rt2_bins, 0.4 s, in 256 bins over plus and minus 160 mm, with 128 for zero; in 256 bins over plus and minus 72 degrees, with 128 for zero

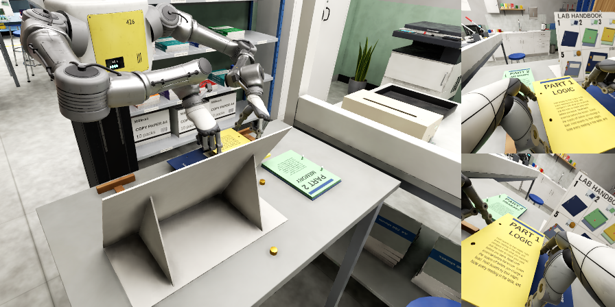R 546 -18 58, 2 7 -100, 95 -31 0, 70, tips 9 -10 132, 16 107 136, 7 47 81, -11 43 72. L 585 134 57, -13 -51 -85, -98 20 3, 70, tips 9 9 132, 17 -106 135, 6 -47 81, -11 -43 71. Base. Camera 1054 -636 565, -48 69 -55, 81 59 4

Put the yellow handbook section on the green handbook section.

0 168 167 127 128 128 128 118 128 128 128 128 128 128 128 128 128 128 128 128 168 167 128 128 128 128 119 128 128 128 128 128 128 128 128 128 128 128 128 128 128 128
